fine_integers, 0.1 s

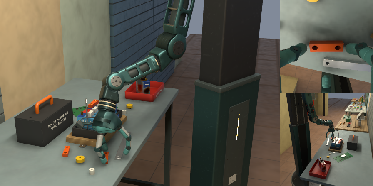R 82 361 808, -8 -9 -99, 34 -94 6, 79, tips 0 -48 153, 42 24 152, -42 24 153. Base. Camera -842 1039 1450, 71 -62 -35, -66 -75 0
8185,36122,80771,30158,5274,-1405,7949,0,-4819,15251,4157,2400,15232,-4151,2397,15253,0,0,0

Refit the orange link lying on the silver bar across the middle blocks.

8276,36224,79979,30167,5279,-1390,8030,0,-4862,15253,4224,2430,15226,-4218,2427,15248,-11,0,0
